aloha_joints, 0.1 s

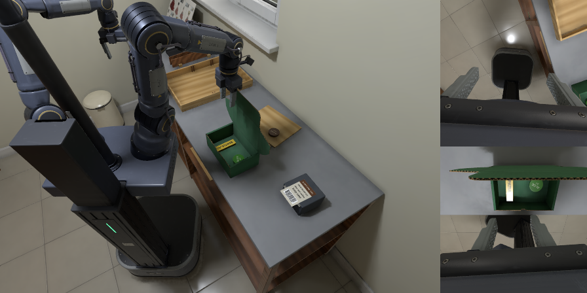R joints 28 -13 -22 116 -18 65 11, 190 -454 311, -2 7 -100, -82 -57 -2, 53. L joints -36 31 -4 83 -15 77 37, 445 22 374, 0 0 -100, 0 -100 0, 110. Torso joints 589. Base. Camera -569 -480 936, 64 6 -77, 3 -100 -6
[-0.630, 0.542, -0.078, 1.455, -0.261, 1.346, 0.643, 1.00, 0.489, -0.225, -0.385, 2.025, -0.313, 1.137, 0.198, 0.48, 0.589, 0.000, 0.000, 0.000]

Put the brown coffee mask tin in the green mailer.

[-0.630, 0.541, -0.078, 1.456, -0.261, 1.345, 0.643, 1.00, 0.484, -0.146, -0.424, 1.812, -0.258, 1.278, 0.083, 0.77, 0.589, 0.000, 0.000, 0.000]
